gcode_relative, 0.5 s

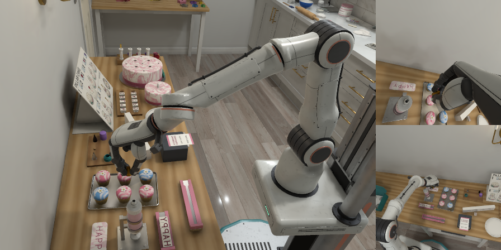R 654 48 1054, 2 0 -100, 93 -36 2, 5, tips 21 52 177, 34 77 178, 9 80 179, -14 61 79, -32 60 72. Base. Camera 579 708 1734, -11 -79 -60, -99 8 8

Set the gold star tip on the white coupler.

G91 G1 X-18.6 Y75.3 Z-17.1 A-0.2 B0.2 C9.3 S0.0
